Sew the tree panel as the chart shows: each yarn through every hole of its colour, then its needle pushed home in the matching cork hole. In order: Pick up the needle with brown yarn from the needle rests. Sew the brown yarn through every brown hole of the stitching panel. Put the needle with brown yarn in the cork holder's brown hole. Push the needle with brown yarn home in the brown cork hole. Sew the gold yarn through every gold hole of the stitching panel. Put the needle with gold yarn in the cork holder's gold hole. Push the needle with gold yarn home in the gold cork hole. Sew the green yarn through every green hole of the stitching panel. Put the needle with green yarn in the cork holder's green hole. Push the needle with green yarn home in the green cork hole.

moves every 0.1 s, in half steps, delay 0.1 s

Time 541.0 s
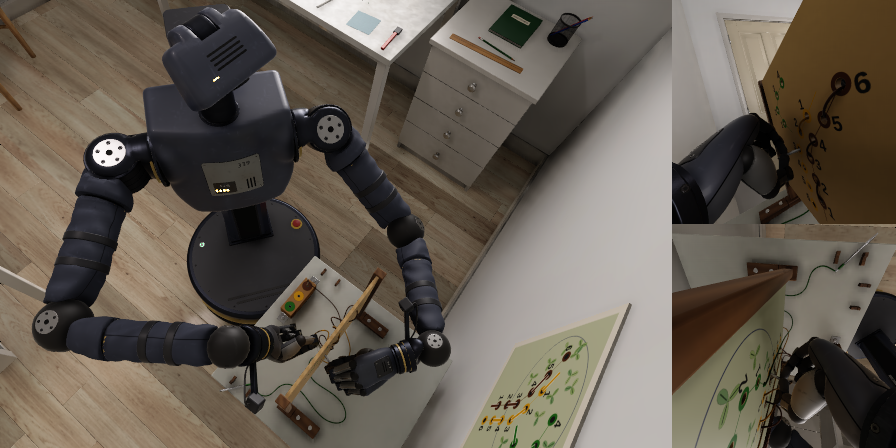C563 R508720290593522529479598493000t517537607i519551608m506544565r490543557l478541552e391694291 L513721277421561501554570546000t517462606i519448608m506457573r490460565l479461559e563729361

Lm500500497r500500497l501499497
Lm500500497
Lm500500497r500500497
Lm500500497r500499497l500499498
hold
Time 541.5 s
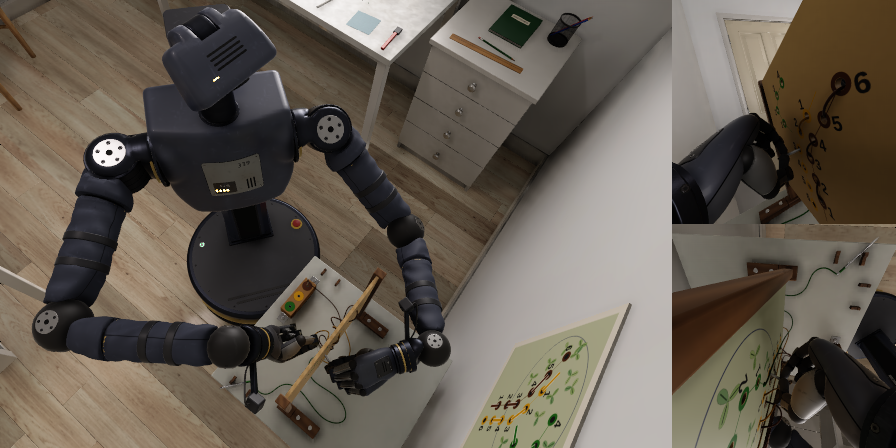C563 R508720290593522529479598493000t517537607i519551608m506544565r490543557l478541552e391694291 L513721277421561501554570546000t517462606i519448608m507457568r490460561l479460555e563729361

Lm500500497
Lm500499498r499499499l500499499
hold
Rt501503498i501497498
Rt500501500i500499500
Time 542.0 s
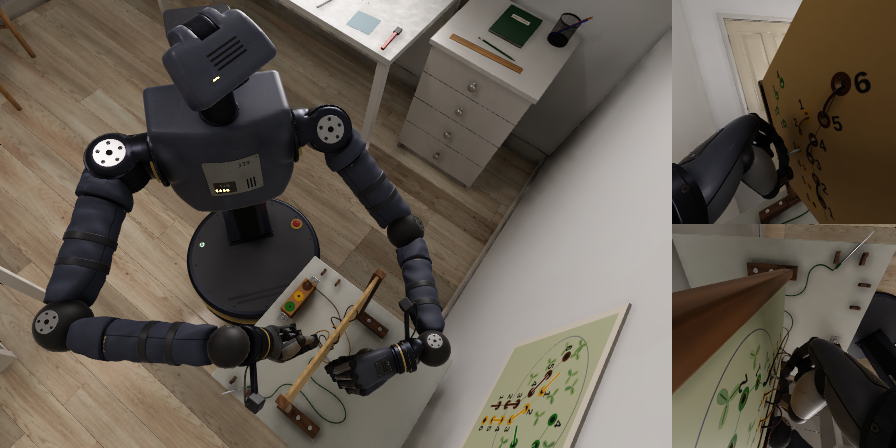C563 R508720290593522529479598493000t517537607i519551608m506544565r490543557l478541552e391694291 L513721277421561501554570546000t517462606i519448608m507456565r490459558l479459552e563729361

Rt500499500i500501500
Rt500497500i500503500
Rt500496500i500504500
Rt500493500i499509500m500500501r500499501l500499501
Ri498510500m500499505r500498504l501498503
